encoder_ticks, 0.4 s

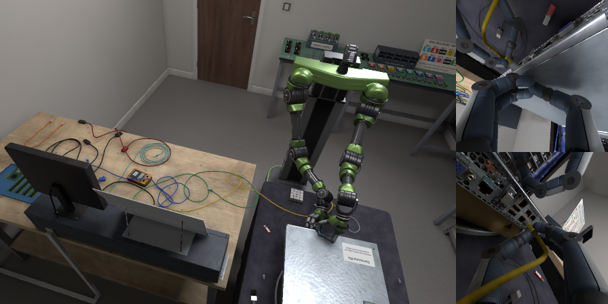R joints -29 31 66 -45 -43 89, 804 -12 900, 88 -45 15, -38 -47 80, 2, tips 0 -7 142, 12 10 145, -12 16 147. L joints -12 63 43 -13 -70 -113, 853 24 941, 20 -45 -87, 73 66 -17, 0, tips 0 4 128, 12 -4 128, -12 -5 130. Torso joints 480. Base. Camera 1595 -358 2107, -70 -12 -70, -24 97 8
1717,2402,2796,1537,1553,3064,2,0,-7,142,12,10,145,-12,16,147,1911,2769,2541,1900,1251,761,0,0,4,128,12,-4,128,-12,-5,130,480,0,0,2048

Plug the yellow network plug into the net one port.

1720,2415,2774,1534,1560,3071,0,0,7,135,12,-10,137,-12,16,147,1912,2767,2533,1901,1258,762,0,0,3,128,12,-4,130,-12,-4,130,479,0,0,2048
